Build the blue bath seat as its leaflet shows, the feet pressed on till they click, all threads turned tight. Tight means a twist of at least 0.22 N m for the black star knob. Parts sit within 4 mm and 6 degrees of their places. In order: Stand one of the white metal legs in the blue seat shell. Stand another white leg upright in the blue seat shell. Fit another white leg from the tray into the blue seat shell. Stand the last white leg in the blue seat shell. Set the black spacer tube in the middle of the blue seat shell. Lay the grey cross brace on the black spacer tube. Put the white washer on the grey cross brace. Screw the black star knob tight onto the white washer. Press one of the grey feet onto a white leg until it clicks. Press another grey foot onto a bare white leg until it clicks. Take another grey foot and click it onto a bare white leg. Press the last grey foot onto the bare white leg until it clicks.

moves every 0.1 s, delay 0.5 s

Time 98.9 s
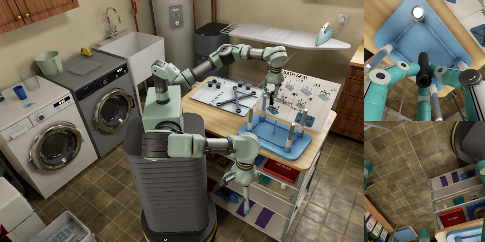C539 R539707401500600500501500600142t500418647i571541647m429541647e469634396 L608709554504600506583493556013t500514646i514493646m488492646e547660592

hold
L499501499
hold
hold
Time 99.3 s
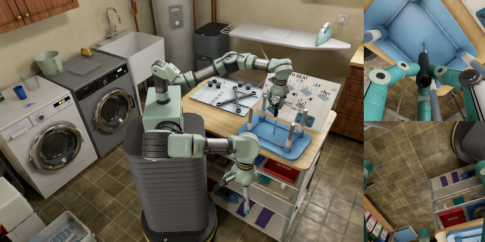C539 R539707401500600500501500600142t500418647i571541647m429541647e469634396 L612719542504600506583493556013t500514646i514493646m488492646e552667580

hold
hold
hold
L498499502
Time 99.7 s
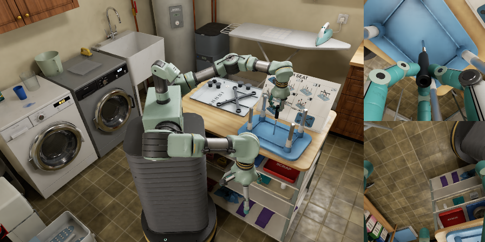C539 R539707402500600500501500600142t500418647i571541647m429541647e469634396 L612720541504600506583493556013t500514646i514493646m488492646e553668579

L498499504
hold
Lt501486493i479511487m517510490
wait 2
L500503502500500501500
L502507504500500502500
L502510504
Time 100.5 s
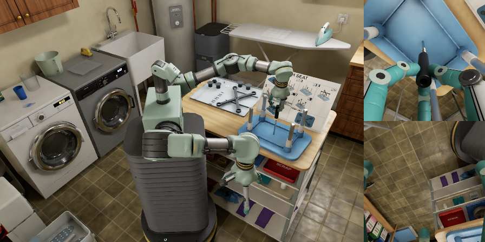C539 R539707401500600500501500600142t500418647i571541647m429541647e469634396 L612720541504600506583493556013t500514646i514493646m488492646e553668580

L501509503
L499508502500500501500
L498507501
hold
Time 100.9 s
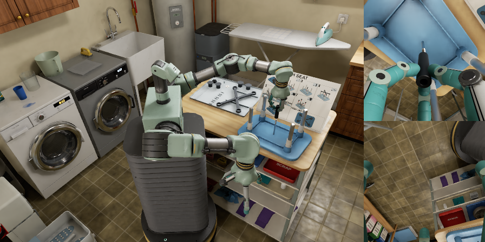C539 R539707401500600500501500600142t500418647i571541647m429541647e469634396 L612720542504600506583494556013t500514646i514492646m488493646e553668580

hold
hold
hold
L498508502
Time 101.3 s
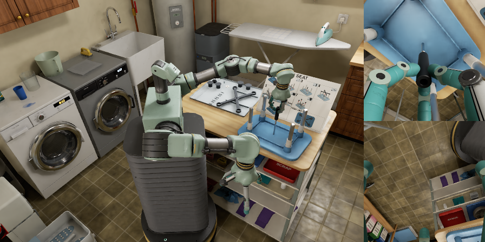C539 R539707402500600500501500600142t500418647i571541647m429541647e469634396 L613724542502600506583495556013t500514646i514492646m488493646e554671579

L498518502t501486493i480512487
L498527502t501486493
L499531501t501486493
L499532501t501486493m517509490
L498535501t501486493e505527503
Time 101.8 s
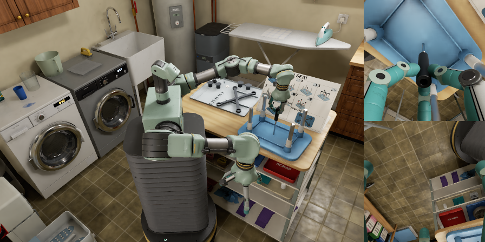C539 R539707401500600500501500600142t500418647i571541647m429541647e469634396 L613725542502600506583495556013t500514646i514492646m488493646e554671579

L499541501t500486492i481511488m518508489
L499534501
L498530501
L497526501
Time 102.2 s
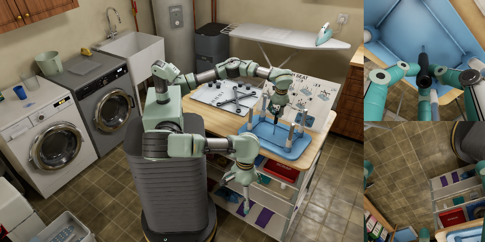C539 R538707402500600500501500600142t500418647i571541647m429541647e469634396 L613731542502600506583495556013t500514646i514493645m488493645e555675581

L498521501
L498515501
L498509501
Li481512488m518507490
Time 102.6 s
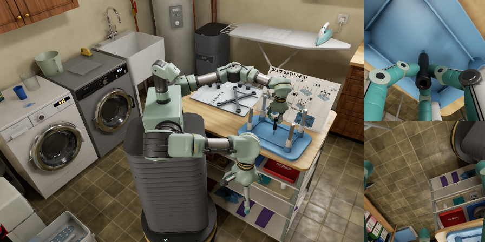C539 R539707402500600500501500600142t500418647i571541647m429541647e469634396 L613744542501600506583495556013t500514646i514492646m488495645e556683582

hold
hold
Lt500489495i485509492m514505493
Lt500496499i495503498m505502498
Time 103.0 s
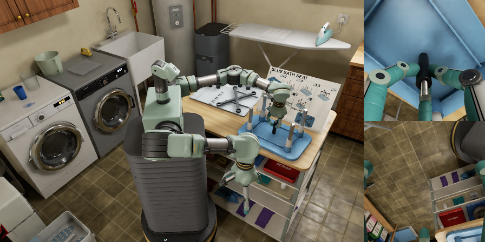C539 R539707401500600500501500600142t500418647i571541647m429541647e469634395 L613752542501600506583495556013t500514646i514492646m488495645e557688583

Lt500501500i501500500m499500500
Lt500502500i502499500m498499500
Lt500503499i502498499m498498499
Lt500503499i503498499m497498499
Lt500512500i510494501m489492501
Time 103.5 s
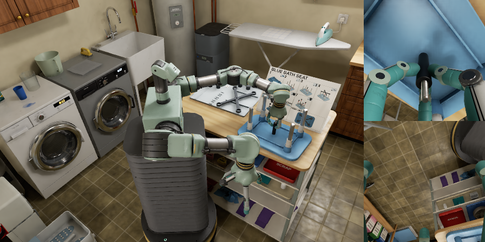C539 R539707401500600500501500600142t500418647i571541647m429541647e469634395 L613752542502600506583495556013t500514646i514492646m488495645e557688583

Lt500517501i514492501m484490502
Li512493501
Lm492495500
Lt500503500m497497500
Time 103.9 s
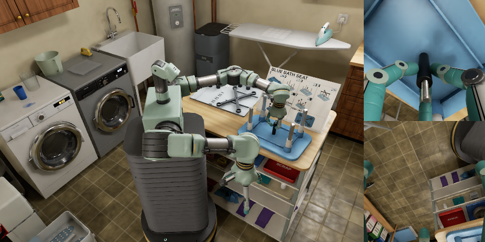C539 R539707402500600500501500600142t500418647i571541647m429541647e469634395 L613752542501600506583495556019t500518646i516491646m485493645e557689583

hold
L499497501
L499488501
L499476501
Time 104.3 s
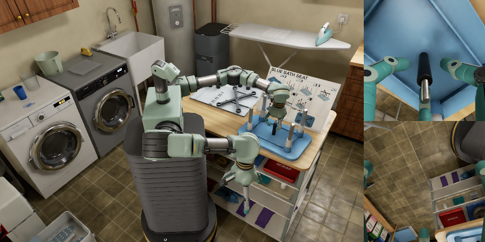C539 R539707401500600500501500600142t500418647i571541647m429541647e469634396 L613752542501600506583495556051t500534647i529483647m471484647e557689583

L499464501
L498457502
L495454508
L493452515499499500500
L490450527499498500500
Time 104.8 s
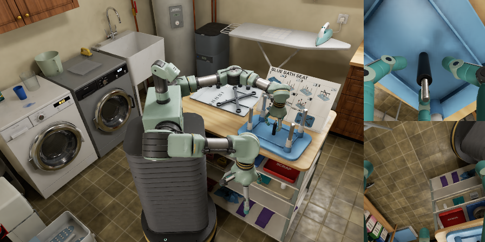C539 R539707402500600500501500600142t500418647i571541647m429541647e469634396 L613751542501600506583495556056t500536647i531482647m469482647e557688583

L486449536499497500500
L483451545499496500500
L481456552499495500500
L479465558499495500500
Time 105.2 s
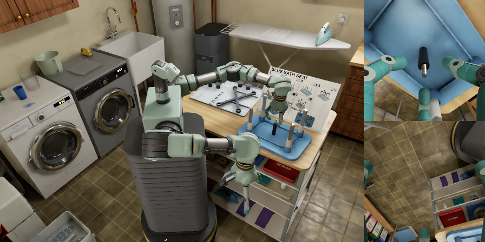C539 R539707401500600500501500600142t500418647i571541647m429541647e469634395 L613739543502600506583495556056t500536647i531482647m469482647e556680583

L477474561499495500500
L476486564499495501500
L475495566499495501500
L475505566499495501500
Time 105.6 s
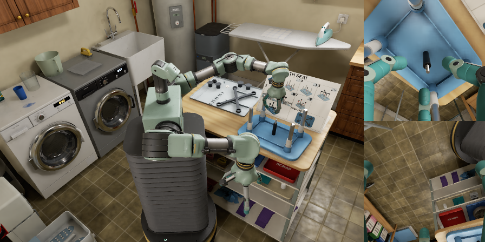C539 R539707402500600500501500600142t500418647i571541647m429541647e469634396 L609724552502600505581496558056t500536647i531482647m469482647e551670592

L476512566500495500500
L476519564500495500500
L477525562500495500500
L477530560499495501500
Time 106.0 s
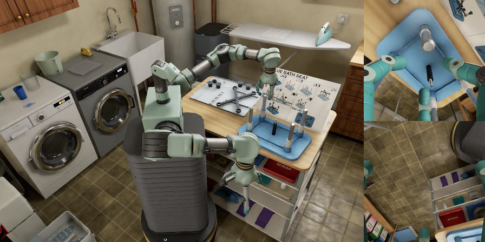C539 R539707402500600500501500600142t500418647i571541647m429541647e469634395 L602714571502600504578496563056t500536647i531482647m469482647e543665608

L478534558499495501500
L479536557499495500500
L479538556499495500500
L480541554499495500500
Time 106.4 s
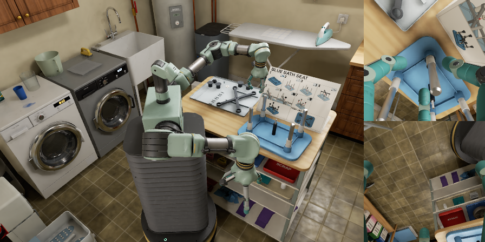C539 R539707402500600500501500600142t500418647i571541647m429541647e469634395 L593718594501600503574497567056t500536647i531482647m469482647e531669629

L480542552499495500500
L481545550500495500500
L481545549500494500500
L483543544500494500500
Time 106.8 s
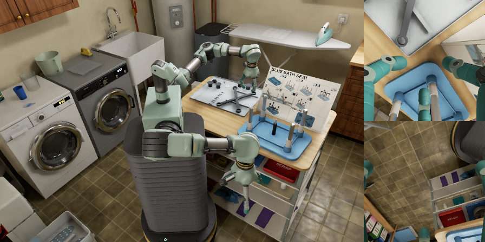C539 R539707402500600500501500600142t500418647i571541647m429541647e469634395 L587728610501600502570498571056t500536647i531482647m469482647e523675639

L485538538499493500500
L489529527499494500500
L492519518
L496510509500497500500
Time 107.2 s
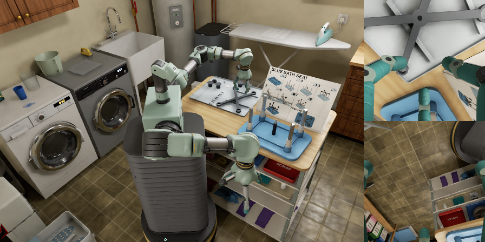C539 R539707402500600500501500600142t500418647i571541647m429541647e469634395 L581742627500600501566499575056t500536647i531482647m469482647e513683648

hold
hold
hold
hold
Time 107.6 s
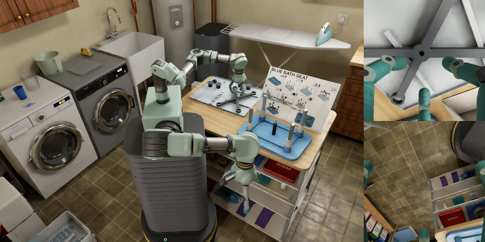C539 R539707402500600500501500600142t500418647i571541647m429541647e469634395 L576756641500600500560500580056t500536647i531482647m469482647e506691653

hold
hold
L499498498
hold
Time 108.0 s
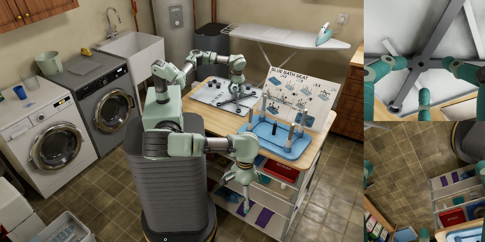C539 R539707402500600500501500600142t500418647i571541647m429541647e469634395 L575758642500600500559500581056t500536647i531482647m469482647e506691653

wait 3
L500506500
L500514500
L500521500
L500523500
L499520500
